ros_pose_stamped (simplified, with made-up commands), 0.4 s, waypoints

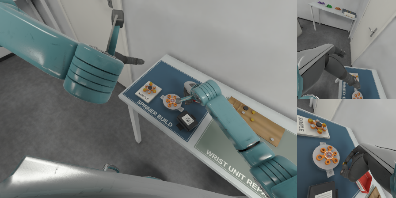R 524 -95 45, 0 0 -100, 99 15 0, 3, tips 18 33 107, 18 57 109, 7 44 63. L 420 143 336, 72 -36 -59, -23 -93 29, 96, tips 15 12 123, 21 -106 124, 4 -106 125. Base. Camera 114 13 626, 54 10 -83, 18 -98 0
right_pose: {position: {x: 0.5236, y: -0.0946, z: 0.0454}, orientation: {x: 0.651, y: 0.759, z: -0.001, w: 0.000}}
right_gripper: {position: 0.0026}
right_thumb: {thumb_x: 0.0178, thumb_y: 0.0331, thumb_z: 0.1068}
right_index: {index_x: 0.0184, index_y: 0.0570, index_z: 0.1087}
right_middle: {middle_x: 0.0067, middle_y: 0.0445, middle_z: 0.0627}
left_pose: {position: {x: 0.4199, y: 0.1431, z: 0.3363}, orientation: {x: 0.890, y: -0.045, z: 0.416, w: 0.182}}
left_gripper: {position: 0.0960}
left_thumb: {thumb_x: 0.0152, thumb_y: 0.0119, thumb_z: 0.1231}
left_index: {index_x: 0.0212, index_y: -0.1056, index_z: 0.1242}
left_middle: {middle_x: 0.0041, middle_y: -0.1062, middle_z: 0.1253}
base: {forward: 0.0000, left: 0.0000, turn_left: 0.000}

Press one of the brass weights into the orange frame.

right_pose: {position: {x: 0.5269, y: -0.0660, z: 0.0423}, orientation: {x: 0.651, y: 0.759, z: 0.001, w: 0.001}}
right_gripper: {position: 0.0000}
right_thumb: {thumb_x: 0.0179, thumb_y: 0.0380, thumb_z: 0.1037}
right_index: {index_x: 0.0197, index_y: 0.0505, index_z: 0.1050}
right_middle: {middle_x: 0.0067, middle_y: 0.0445, middle_z: 0.0626}
left_pose: {position: {x: 0.4199, y: 0.1430, z: 0.3363}, orientation: {x: 0.890, y: -0.045, z: 0.416, w: 0.182}}
base: {forward: -0.0001, left: -0.0001, turn_left: 0.000}
